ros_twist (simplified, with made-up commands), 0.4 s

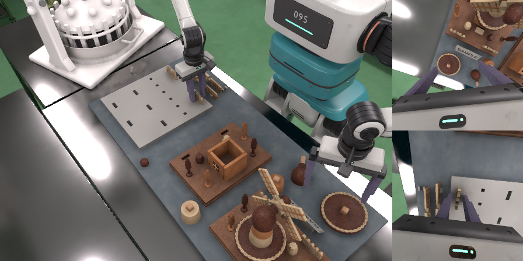R 351 -243 43, 0 0 -100, 100 -10 0, 34. L 380 360 181, 0 1 -100, 50 -86 -1, 128. Base. Camera 910 545 997, -36 -53 -77, -78 62 -6

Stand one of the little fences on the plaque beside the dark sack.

right_twist: {linear: {x: 0.000, y: 0.000, z: 0.000}, angular: {x: 0.00, y: 0.00, z: 0.00}}
right_gripper: {position: 0.008}
left_twist: {linear: {x: 0.000, y: 0.000, z: 0.000}, angular: {x: 0.00, y: 0.00, z: 0.00}}
left_gripper: {position: 0.128}
cmd_vel: {linear: {x: 0.000, y: 0.000}, angular: {z: 0.000}}
